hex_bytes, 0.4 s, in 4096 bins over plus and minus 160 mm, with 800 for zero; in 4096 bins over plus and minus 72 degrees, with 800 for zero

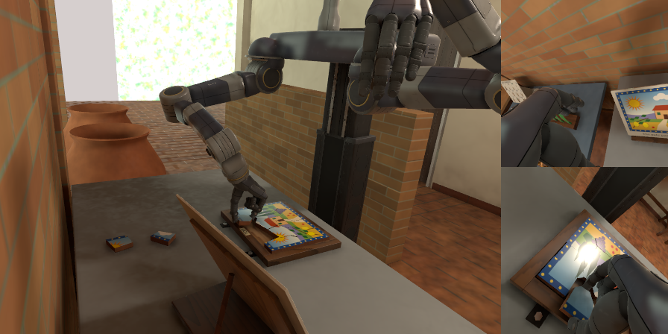R 8 437 863, -12 99 -6, 83 13 54, 26, tips 15 18 124, 14 73 126, 6 45 63, -10 42 56, -22 41 51. L 170 32 481, 0 100 0, 38 0 92, 96, tips 15 12 123, 21 -106 124, 4 -106 125, -13 -107 122, -28 -104 102. Base. Camera 475, 2 32 95, 100 -6 0

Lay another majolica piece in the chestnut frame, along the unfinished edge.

7FC8078388478057FFE28800800800800800800800800800800800800800800800800800800800800800000800800800800800800800800800800800800800800800800800800
